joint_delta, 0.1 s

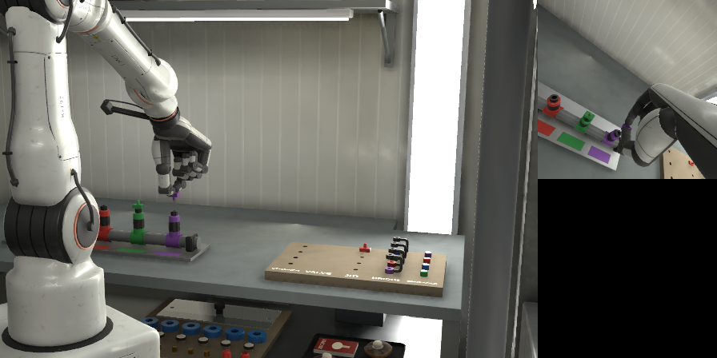R joints -30 -8 126 -12 29 -1, 488 261 134, 0 0 -100, 89 45 0, 1, tips 24 50 155, 26 80 157, 9 64 89, -14 61 79, -31 59 72. Torso joints 459. Base. Camera -445 -993 472, 69 70 -19, 71 -70 1

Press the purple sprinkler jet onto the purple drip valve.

R503499501504501494499t501510495i502491496m500500500r500500500l500500500 B500500500
